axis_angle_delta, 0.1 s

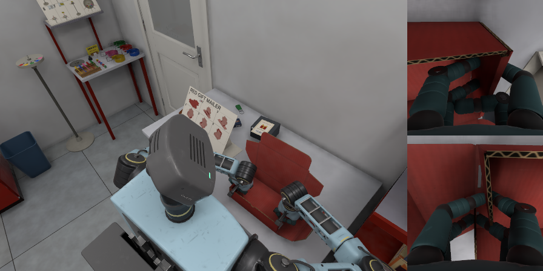R 429 -150 27, 14 0 -99, 7 100 1, 0, tips 19 9 122, 19 22 131, -19 7 124, -19 -7 125. L 434 82 42, 27 26 -93, 3 96 28, 4, tips 18 21 131, 19 0 126, -19 1 124, -19 -16 85. Base. Camera -106 -262 991, 50 51 -70, 64 -76 -8

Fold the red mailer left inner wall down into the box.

right position: 0.1 0.0 -0.4; rotation: -1.00 0.00 -0.07 0.6; thumb: 0.1 1.7 -1.5; index: 0.0 -2.6 -1.0; middle: 0.0 -1.2 -0.6; ring: 0.0 1.3 -0.7
left position: 0.1 0.7 -1.2; rotation: 0.95 0.01 0.30 4.9; gripper: 0.0; thumb: 0.0 -0.6 -0.1; index: 0.0 0.6 -0.3; middle: 0.0 0.6 -0.3; ring: 0.0 -0.3 -0.1
base: 0.0 0.0 0.0
